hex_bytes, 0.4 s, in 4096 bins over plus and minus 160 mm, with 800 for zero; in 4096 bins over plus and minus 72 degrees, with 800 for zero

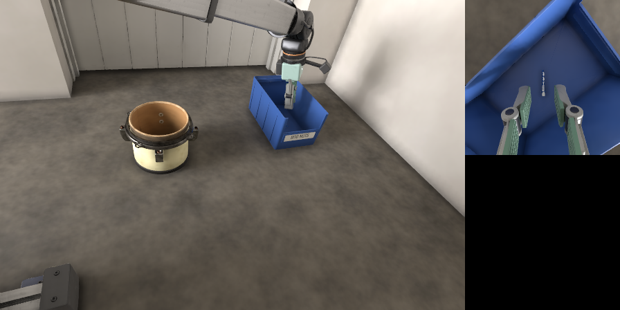R 246 453 749, 19 98 -7, -35 0 -94, 30. Base. Camera 555, 9 69 72, 99 -13 0

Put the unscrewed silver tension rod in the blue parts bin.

8CA7FC43E800800800AFF800800800
